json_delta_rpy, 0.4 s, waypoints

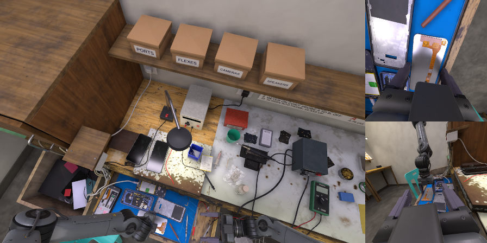R 107 -81 894, 14 99 0, 99 -14 0, 80. L 129 167 732, 0 0 -100, -92 39 0, 77. Base. Head -6 66. Camera 219 -6 1749, 41 -4 -91, -10 -99 0

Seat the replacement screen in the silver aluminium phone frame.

{"right": {"position": {"x": 0.1, "y": 0.0, "z": 0.0}}, "left": {"position": {"x": -0.1, "y": -1.0, "z": -1.0}, "grip": 0.78}, "base": {"forward": -0.1, "left": -0.1, "turn_left": 0.0}, "head": {"pan": 0.2, "tilt": -0.1}}
